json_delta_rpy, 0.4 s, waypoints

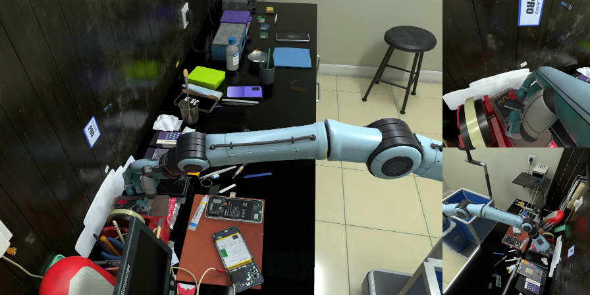R 71 1058 57, -39 32 -86, 64 77 -1, 19, tips 20 30 128, 20 82 130, 8 52 88, -12 48 78, -26 46 71. Camera -438 687 801, 70 17 -69, 20 -98 -4

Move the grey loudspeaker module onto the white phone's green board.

{"arm": {"position": {"x": 5.4, "y": 7.1, "z": -27.5}, "rotation": {"roll": 0.2, "pitch": -0.4, "yaw": 0.0}, "grip": 0.17, "thumb": {"thumb_x": -0.5, "thumb_y": -0.5, "thumb_z": -0.3}, "index": {"index_x": -0.4, "index_y": 0.5, "index_z": 0.3}, "middle": {"middle_x": -0.1, "middle_y": 0.3, "middle_z": -0.3}, "ring": {"ring_x": 0.0, "ring_y": 0.0, "ring_z": -0.1}, "little": {"little_x": 0.3, "little_y": 0.0, "little_z": 0.4}}}
